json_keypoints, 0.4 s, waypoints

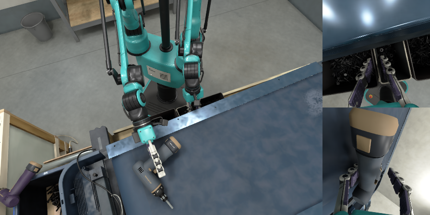R 688 316 257, 59 63 -51, 29 42 86, 75. L 361 342 96, 24 24 -94, 71 -70 0, 25. Camera 749 404 936, -37 -24 -90, -44 90 -6
{"right": {"points": [616.5, 241.3, 318.0, 674.3, 296.3, 216.6, 701.5, 336.4, 298.2]}, "left": {"points": [332.0, 313.1, 208.3, 377.0, 326.6, 95.6, 345.1, 358.1, 95.6]}}

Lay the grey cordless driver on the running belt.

{"right": {"points": [645.2, 271.5, 347.7, 669.9, 291.1, 219.0, 724.0, 360.5, 289.1]}, "left": {"points": [333.1, 314.1, 203.8, 369.2, 336.2, 91.1, 355.0, 350.2, 91.1]}}
